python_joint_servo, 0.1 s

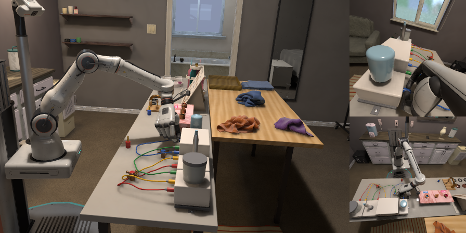R joints -13 30 86 -70 90 119, 706 -34 46, 34 -13 -93, -35 -94 0, 1, tips 25 49 155, 26 78 158, 9 64 89, -15 62 79, -32 59 72. Torso joints 350. Base. Camera 547 -1403 672, 9 94 -34, 100 -8 4
arm.servo_j([-0.218, 0.528, 1.492, -1.217, 1.571, 2.076])
arm.gripper.move(0.001)
arm.move_thumb(0.025, 0.049, 0.155)
arm.move_index(0.026, 0.078, 0.158)
arm.move_middle(0.009, 0.064, 0.089)
arm.move_ring(-0.015, 0.062, 0.079)
arm.move_little(-0.032, 0.059, 0.072)
torso.move(0.350)
base.move(0.000, 0.000, 0.000)

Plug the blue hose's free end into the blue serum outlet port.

arm.servo_j([-0.216, 0.495, 1.543, -1.200, 1.520, 2.073])
arm.gripper.move(0.000)
arm.move_thumb(0.023, 0.066, 0.146)
arm.move_index(0.030, 0.061, 0.146)
arm.move_ring(-0.014, 0.062, 0.079)
arm.move_little(-0.030, 0.059, 0.072)
